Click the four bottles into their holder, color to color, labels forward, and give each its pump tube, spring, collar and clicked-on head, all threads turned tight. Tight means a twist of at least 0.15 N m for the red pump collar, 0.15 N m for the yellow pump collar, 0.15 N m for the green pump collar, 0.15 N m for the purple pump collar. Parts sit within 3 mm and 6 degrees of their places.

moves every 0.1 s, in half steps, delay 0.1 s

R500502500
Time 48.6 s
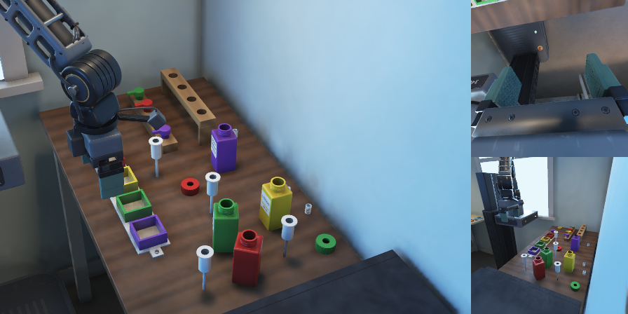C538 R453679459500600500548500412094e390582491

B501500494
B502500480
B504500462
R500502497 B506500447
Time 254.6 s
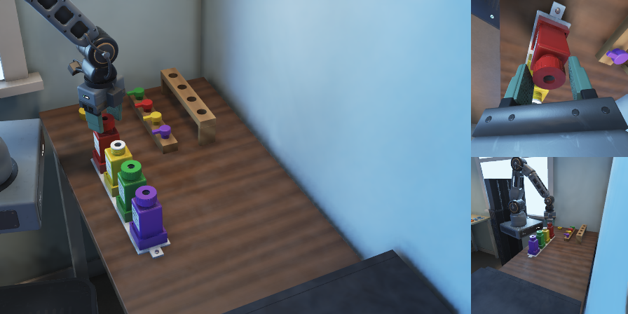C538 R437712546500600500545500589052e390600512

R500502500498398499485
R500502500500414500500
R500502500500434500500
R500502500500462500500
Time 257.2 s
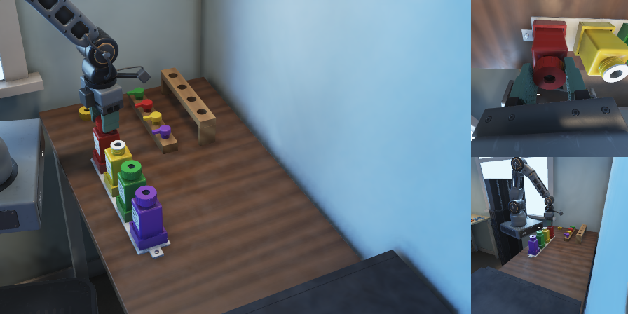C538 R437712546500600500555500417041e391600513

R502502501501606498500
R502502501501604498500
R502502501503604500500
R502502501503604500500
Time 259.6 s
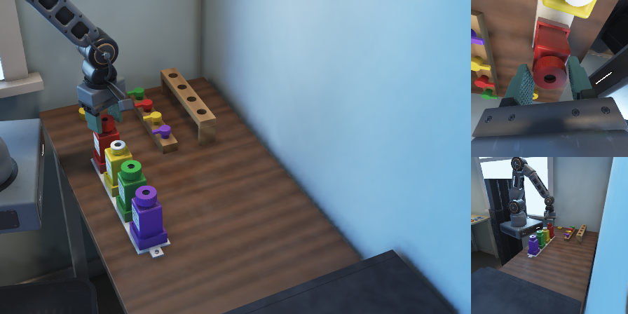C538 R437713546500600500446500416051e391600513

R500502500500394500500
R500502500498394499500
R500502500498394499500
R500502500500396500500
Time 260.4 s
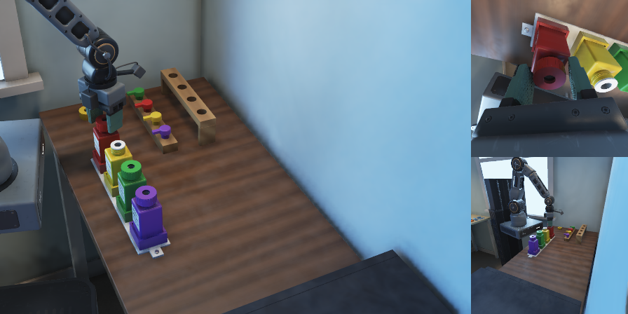C538 R437713546501600500587499450051e391600513

R500504500500394500500
R500504500500396500500
R500502500500394500500
R500502500498394499500
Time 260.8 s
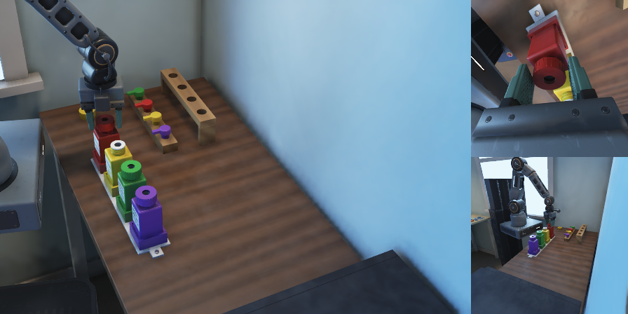C538 R437713546500600500596500529051e391600513

R500502500498396499500
R500502500497394500500
R500502500500396500500
R500502500500392500500
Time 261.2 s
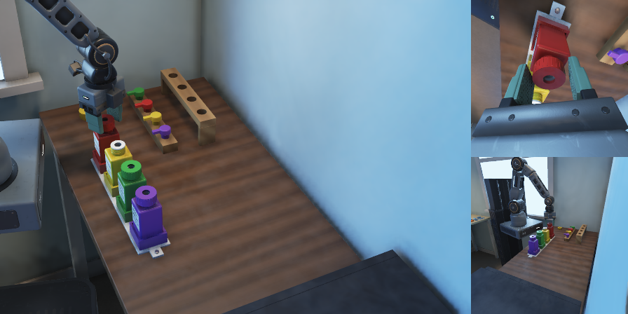C538 R437713546501600500546500589051e391600513

R501502498500396500485
R500502500500412500500
R500502500498432499500
R500502500498462499500
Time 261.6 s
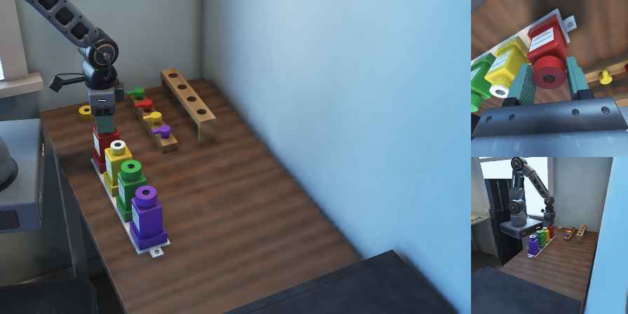C538 R437713546500600500476500597042e391600513

hold
hold
hold
hold
R500502500500528500500
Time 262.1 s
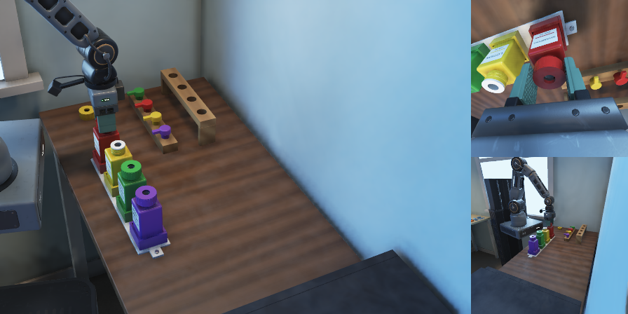C538 R437713546501600500466500594041e391600513

R500502500500558500500
R500502500500580500500
R500502500502596501500
R500502500502604501500
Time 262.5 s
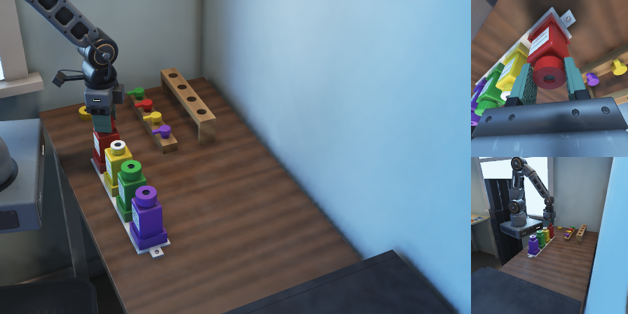C538 R437713546501600500513500599041e391600513

R500502500500606500500
R500502500501604498500
R502502501503606500500
R502502501503606500500
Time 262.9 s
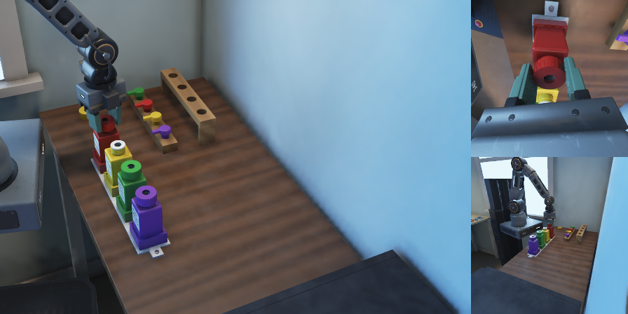C538 R437713546500600500581500559041e391600513

R502502501501604498500
R502502501501606498500
R502502501501606498500
R502502501501608498500
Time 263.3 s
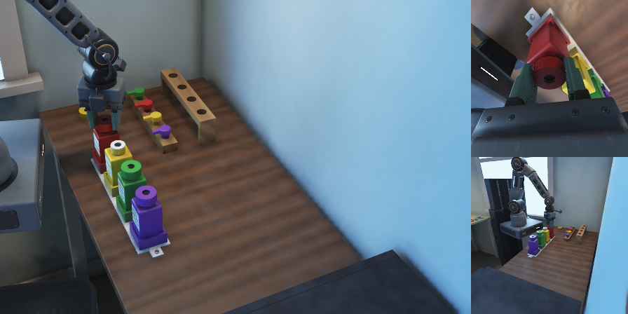C538 R437713546500600500598500482041e391600513

R502502501501606498500
R502502501501606498500
R502502501501604498500
R502502501501606498500
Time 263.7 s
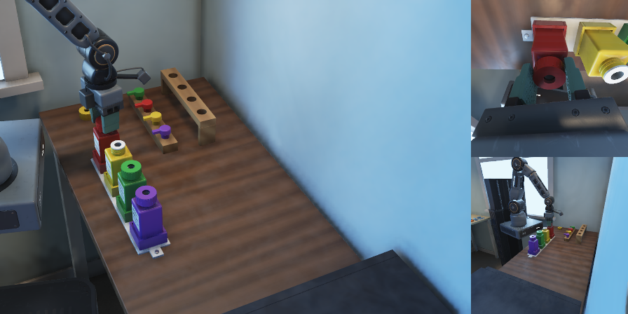C538 R437713546500600500555500417041e391600513

R502502501501606498500
R502502501501606498500
R502502501503604500500
R502502501503604500500
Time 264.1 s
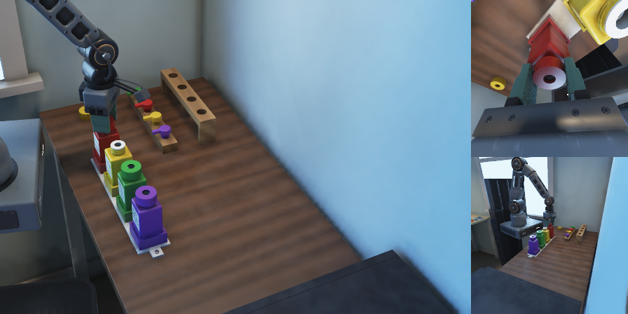C538 R437713546500600499478499402041e391600513

R502502501501606498500
R502502501501606498500
R502502501501608498500
R502502501501606498500
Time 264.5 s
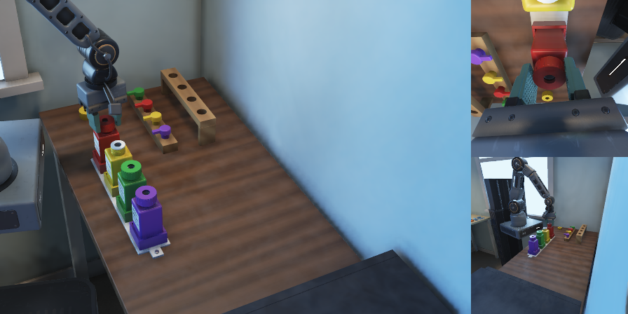C538 R437713546500600499414499449041e391600513

R502502501503606497500
R502502501503606497500
R500502500501602498510
R500502500501588498500
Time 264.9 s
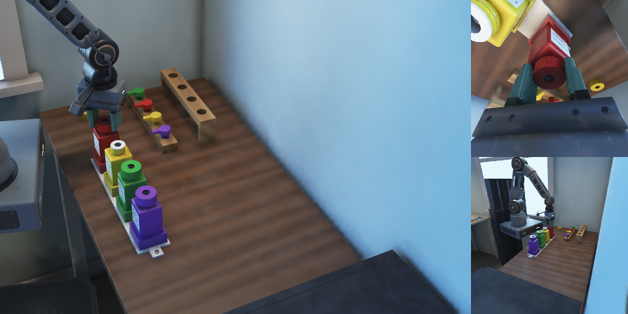C538 R437713546500600500404500527041e392600513

R500502500501562498500
R500504500500510500500
R500504500498460499500
R500502500498424499500
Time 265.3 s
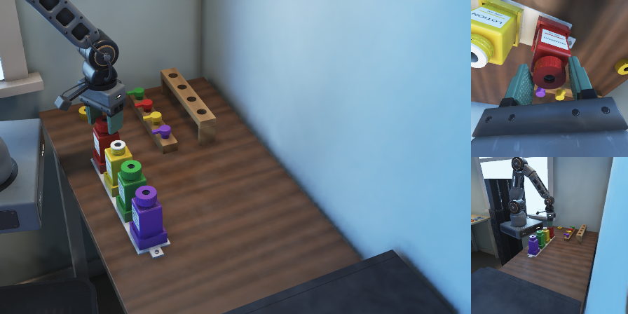C538 R437714546500600500414500551051e391600513

R500502500500402500500
R501502498500396500500
R500502500500396500500
R500502500498394499500
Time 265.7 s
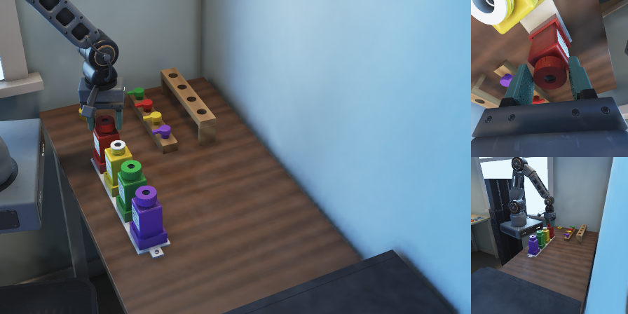C538 R437713546500600500402500481051e391600513

R500502500498396499500
R500502500499396502500
R500502500499394502500
R500504500500396500500
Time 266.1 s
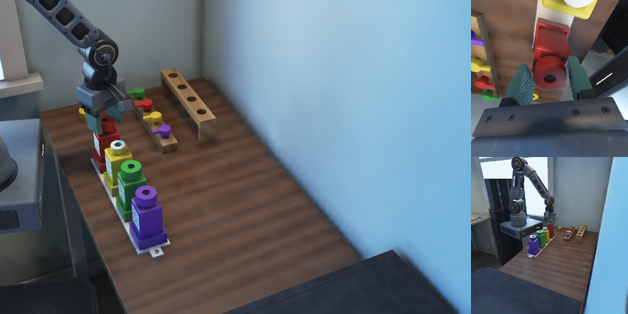C538 R437713546500600500454500411051e391600513

R500502500498396499500
R500502500498394499500
R500502500500396500500
R501502498499396502500
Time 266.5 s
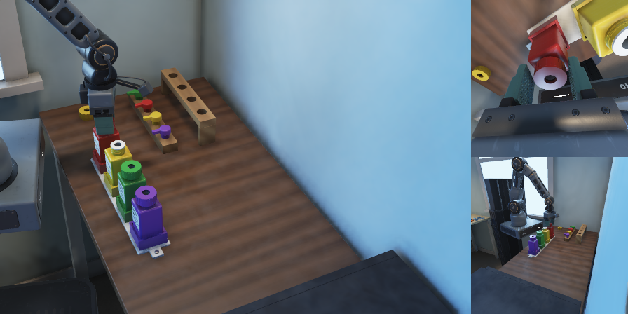C538 R437713546501600500533500405051e391600513

R500502500497396500500
R500502500498396499500
R500502500500394500500
R500502500500394500500
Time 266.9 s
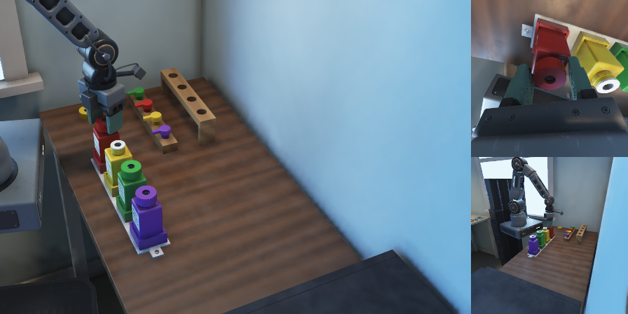C538 R437713546501600500586499449051e391600513

R500504500500396500500
R500502500500396500500
R500502500498396499500
R500502500498396499500
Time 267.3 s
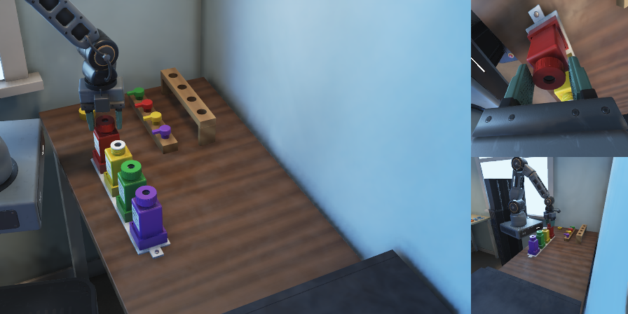C538 R437713546500600500597499526051e391600513

R500502500497398500485
R501502498499412502500
R500502500500434500500
R500502500500464500500
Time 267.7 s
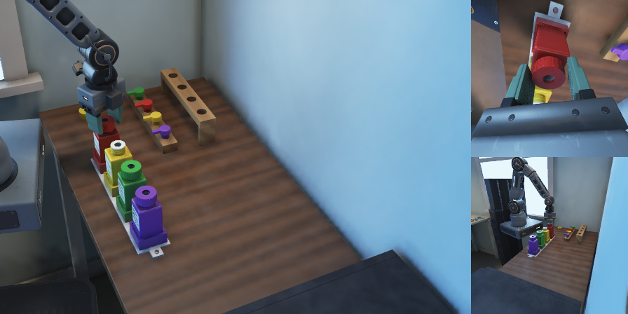C538 R437713546500600500557500582044e391600513

R502502501501488498500
hold
hold
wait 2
R500502500500528500500
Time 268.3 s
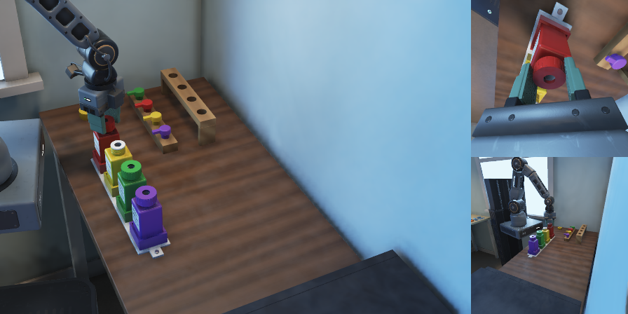C538 R437713546500600500548500588042e391600513

R500502500500558500500
R500504500501582498500
R502504501501598498500
R502504501503604500500
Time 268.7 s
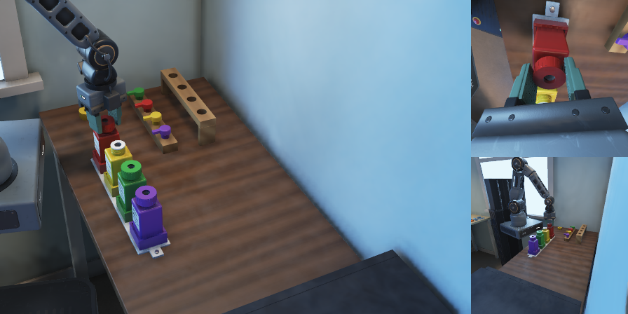C538 R437713546500600500578500563042e391600513

R502502501503608500500
R502502501501608498500
R502502501501608498500
R502502501501606498500
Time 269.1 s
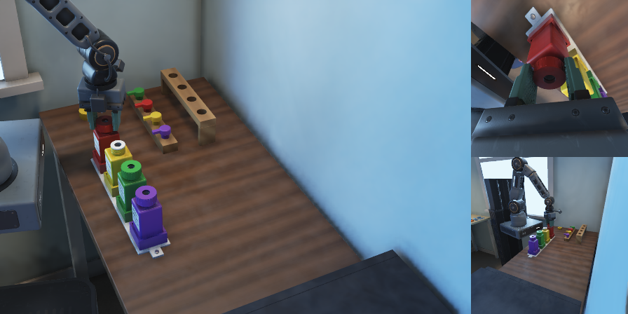C538 R437714546500600500597500477042e392600513

R502502501501608498500
R502502501501608498500
R502502501501606498500
R502502501501608498500
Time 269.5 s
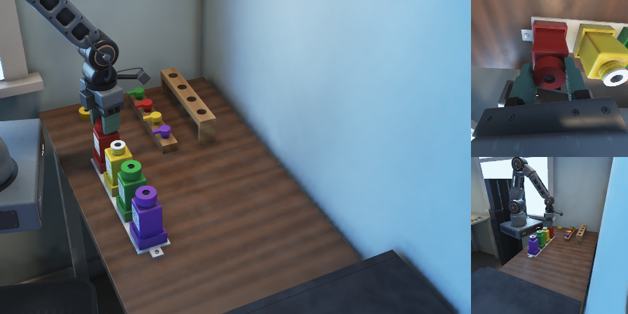C538 R437714546500600500558500419042e392600513

R502502501501606498500
R502502501501608498500
R502502501503606500500
R502502501503608500500
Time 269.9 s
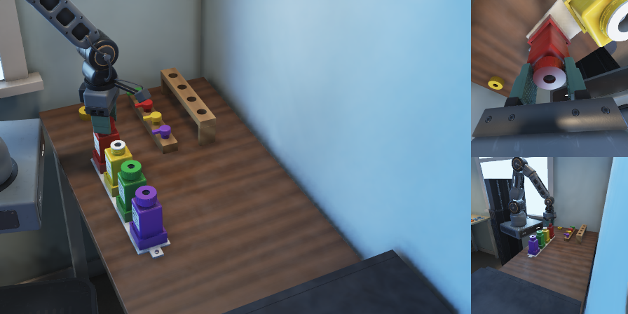C538 R437714546500600499480499402042e392600513

R502502501501608498500
R502502501501606498500
R502502501501606498500
R502502501501606498500
